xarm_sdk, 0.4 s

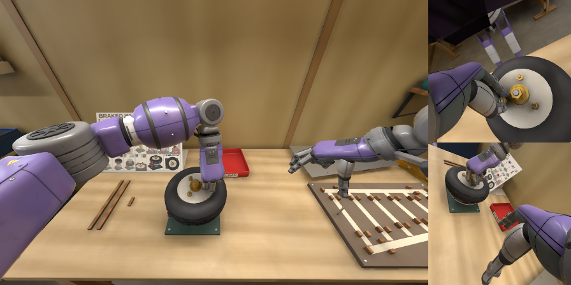R 416 -266 1070, 0 0 -100, 70 71 0, 96, tips 15 -12 123, 23 106 124, 6 106 125, -10 40 66. L 469 21 996, 25 4 -97, 95 18 25, 5, tips 14 -36 123, 24 -58 125, 6 -53 124, -10 -42 56. Base. Head 0 34. Camera 163 -1 1360, 83 0 -56, 0 -100 0
right.set_servo_cartesian([415.8, -266.1, 1069.8, 179.9, 0.2, 135.2])
right.set_gripper_position(850)
right.move_thumb(15.3, -12.2, 122.9)
right.move_index(23.5, 106.0, 124.1)
right.move_middle(6.2, 106.4, 125.5)
right.move_ring(-9.7, 40.5, 66.0)
left.set_servo_cartesian([469.2, 21.1, 995.9, 165.4, 0.2, 100.9])
left.set_gripper_position(43)
left.move_thumb(14.5, -35.9, 123.4)
left.move_index(23.8, -58.0, 125.5)
left.move_middle(6.3, -53.5, 124.3)
left.move_ring(-9.9, -42.3, 55.8)
base.move(0.0, 0.0, 0.0)
head.move(0.1, 34.4)

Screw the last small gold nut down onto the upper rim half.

right.set_servo_cartesian([416.1, -265.6, 1069.7, 179.9, 0.2, 135.2])
right.move_thumb(15.0, -12.0, 122.8)
right.move_index(23.4, 106.3, 124.5)
right.move_middle(6.7, 106.8, 125.3)
right.move_ring(-9.7, 40.5, 65.9)
left.set_servo_cartesian([471.3, 23.5, 996.1, 164.8, -0.2, 102.9])
left.set_gripper_position(42)
left.move_thumb(14.5, -34.6, 123.7)
left.move_index(24.0, -58.9, 125.8)
left.move_middle(6.4, -54.5, 124.4)
left.move_ring(-9.9, -42.0, 55.7)
base.move(-0.2, -0.1, 0.0)
